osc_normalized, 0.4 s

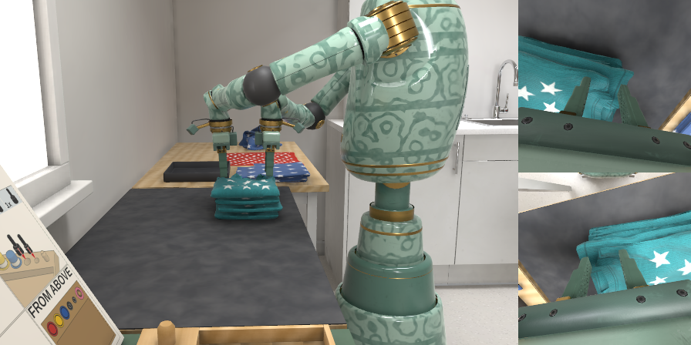R 361 6 906, 5 -4 -100, -22 97 -5, 42. L 492 37 906, -3 -6 -100, 22 -97 5, 42. Base. Camera 144 1400 1180, 17 -97 -20, -98 -17 -1

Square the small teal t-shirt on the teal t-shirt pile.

[-0.006, 0.004, -0.093, -0.054, -0.008, -0.001, 0.24, -0.001, 0.012, -0.084, -0.051, -0.006, 0.005, 0.24, 0.000, 0.000, 0.000]
